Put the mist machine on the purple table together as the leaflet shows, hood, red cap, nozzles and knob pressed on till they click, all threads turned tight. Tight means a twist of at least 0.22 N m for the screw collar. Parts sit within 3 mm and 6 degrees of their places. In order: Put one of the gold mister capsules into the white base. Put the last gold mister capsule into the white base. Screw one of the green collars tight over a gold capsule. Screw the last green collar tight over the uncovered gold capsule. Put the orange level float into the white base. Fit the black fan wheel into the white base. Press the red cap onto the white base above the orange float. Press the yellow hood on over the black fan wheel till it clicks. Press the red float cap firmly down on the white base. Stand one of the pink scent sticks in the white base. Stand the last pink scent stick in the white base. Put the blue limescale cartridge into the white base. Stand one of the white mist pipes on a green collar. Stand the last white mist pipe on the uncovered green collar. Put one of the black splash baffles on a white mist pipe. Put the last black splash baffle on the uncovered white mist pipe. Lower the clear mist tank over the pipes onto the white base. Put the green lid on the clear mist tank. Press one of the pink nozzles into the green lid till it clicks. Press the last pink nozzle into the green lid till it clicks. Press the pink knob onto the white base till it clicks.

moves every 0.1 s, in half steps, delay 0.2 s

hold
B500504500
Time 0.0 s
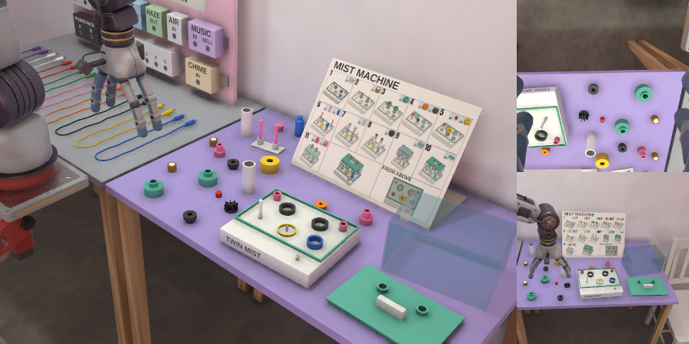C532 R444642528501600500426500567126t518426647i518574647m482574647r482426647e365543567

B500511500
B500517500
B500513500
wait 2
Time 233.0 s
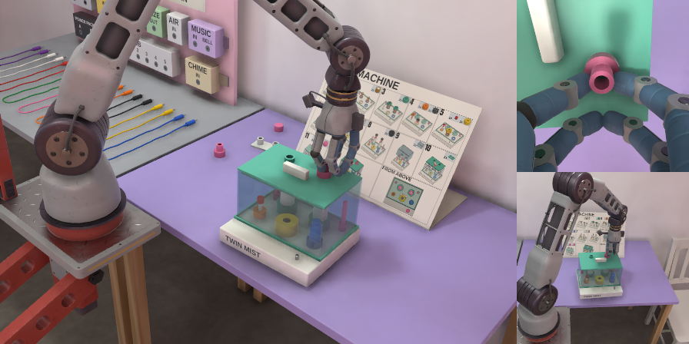C532 R549668528500600500567500574015t518485646i518515646m482506644r482493644e469555523

Rt500496500i500504500m500505500r500495500
Ri500503500m500507501r500494501
R498478502t500496500i500504500m500508502r500492502
R496448506t500495500i500505500m500510502r500490502
R482444531500498500500t500497501i500504501m500509502r500491502
R462472564500496500500
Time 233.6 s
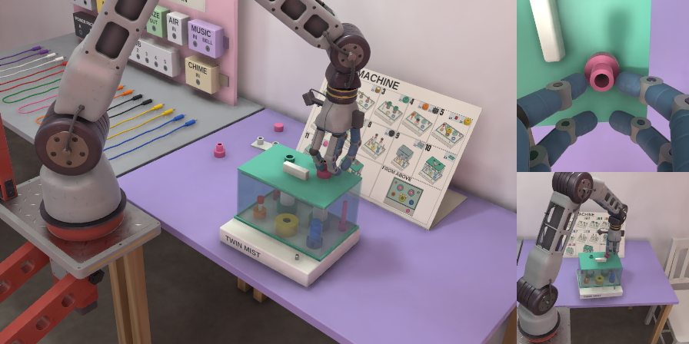C532 R549665528500600500567500574023t518480646i518519646m482514645r482486645e469555523

R443504589500494500500m500504501r500496501
R437518598500494500500
R437524598500494502500
R437526598502494502500
R439528598502492500500
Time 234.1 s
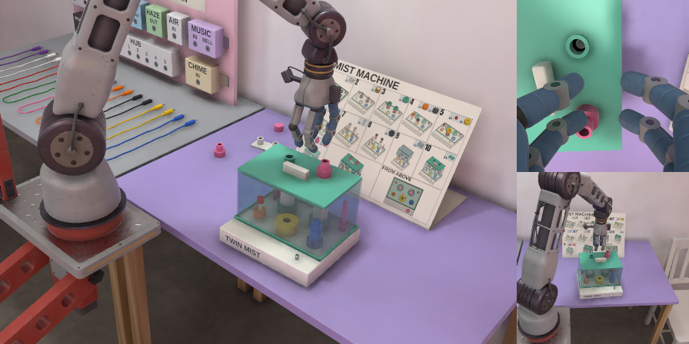C532 R537662547500600499564500577029t518477647i518523647m482522646r482478646e459551528

R437526598502492500500
R437526598500494500500
R437526598502494500500
R437526600502494500500
R437526598502494500500
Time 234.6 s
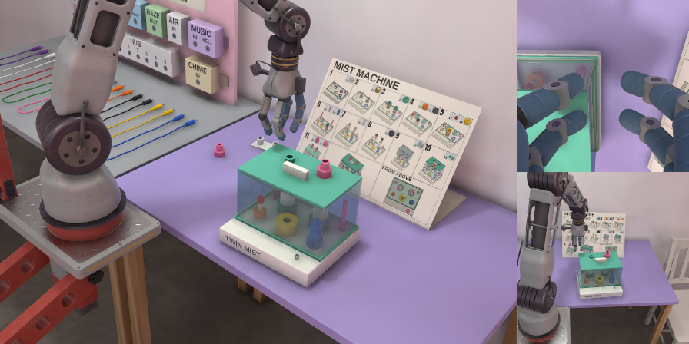C532 R521669572500600499559501580029t518477647i518523647m482522646r482477646e454550536

R439526598502494500500
R439526598502492502500
R439528598502492502500
R439530598502494500500
R441540593500494500500
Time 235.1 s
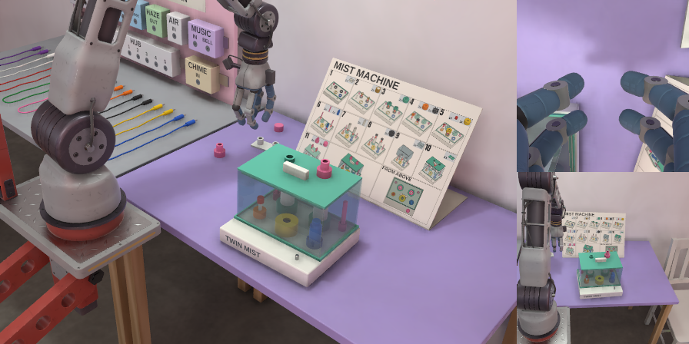C532 R505676597500600500554500584029t518477647i518523647m482522646r482477646e452552547

R445552587500494500500
R454574573502494500500
R463590554
R478594535
R489580519
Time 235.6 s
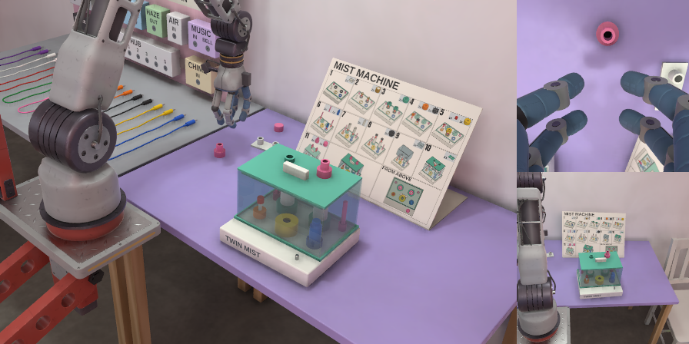C532 R492689618501600500550500587029t518477647i518523647m482522646r482477646e452558563

R496552506
R498524500
hold
hold
R496518500500500502500
